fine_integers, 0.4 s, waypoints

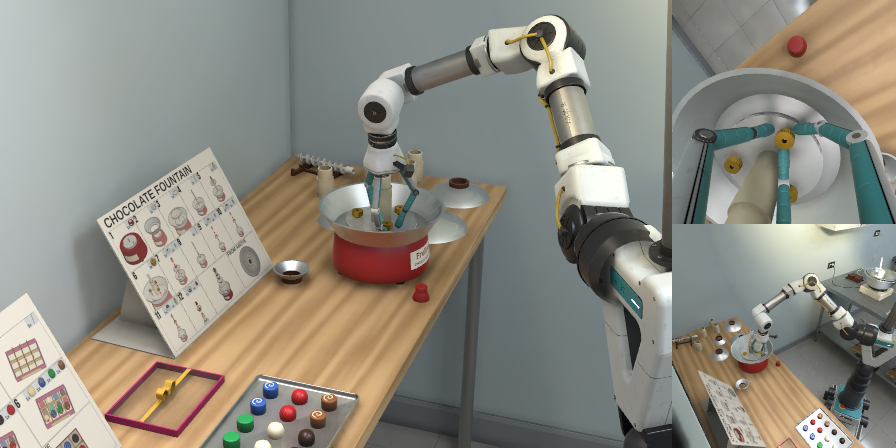R 308 -705 126, -10 -15 -98, 99 -6 -10, 28, tips 0 -21 199, 18 10 200, -18 10 199. Base. Camera 751 1331 1078, -15 -90 -42, -99 16 0
30838,-70503,12611,22419,21281,-2782,2825,0,-2069,19937,1789,1042,19969,-1766,978,19926,0,0,0

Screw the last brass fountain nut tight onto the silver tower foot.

30721,-70576,12687,10538,28278,-2113,2962,0,-2102,19939,1827,1081,19964,-1848,1080,19935,20,1,5
